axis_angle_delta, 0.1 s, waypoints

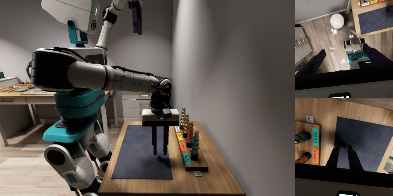R 493 -276 41, 0 0 -100, -99 -12 0, 27. L 340 180 514, 0 0 -100, 0 -100 0, 128. Base. Camera 511 -769 420, -12 94 -31, 99 12 -2

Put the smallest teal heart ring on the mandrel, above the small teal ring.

right position: -0.2 0.0 -0.1; rotation: 0.08 0.23 -0.97 0.5
left position: 0.0 -0.1 0.0
base: 0.0 0.0 0.0
